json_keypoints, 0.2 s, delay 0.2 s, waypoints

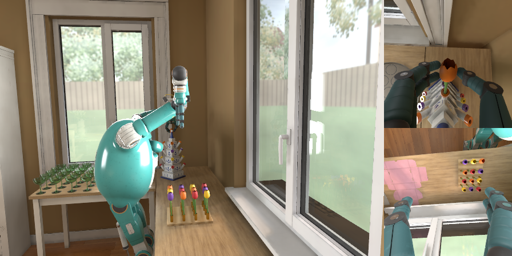R 288 -418 557, 0 0 -100, 0 100 0, 126, tips 0 -75 146, 12 74 147, -12 74 147. L 268 688 403, 3 50 -87, 100 0 3, 28, tips 0 23 145, 12 -21 146, -12 -22 146. Base. Camera 217 -1606 656, 10 99 -10, 99 -11 -2
{"right": {"points": [287.6, -417.5, 676.6, 287.7, -490.7, 556.7, 287.8, -344.6, 556.4], "thumb": [0.0, -74.9, 145.6], "index": [11.5, 73.6, 146.7], "middle": [-11.5, 73.6, 146.7]}, "left": {"points": [265.1, 628.5, 506.7, 292.1, 688.4, 403.5, 244.4, 688.4, 402.0], "thumb": [0.0, 23.4, 145.2], "index": [11.5, -21.1, 146.4], "middle": [-11.5, -21.9, 146.2]}, "base": [0.0, 0.0, 0.000]}

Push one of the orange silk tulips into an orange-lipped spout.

{"right": {"points": [287.8, -417.7, 676.6, 287.7, -490.8, 556.7, 287.8, -344.7, 556.6]}, "left": {"points": [265.2, 627.3, 512.8, 295.3, 686.9, 409.5, 241.3, 686.9, 407.9], "thumb": [0.0, 27.4, 145.2], "index": [11.5, -25.1, 146.4], "middle": [-11.5, -25.9, 146.2]}, "base": [-0.8, -0.1, 0.000]}
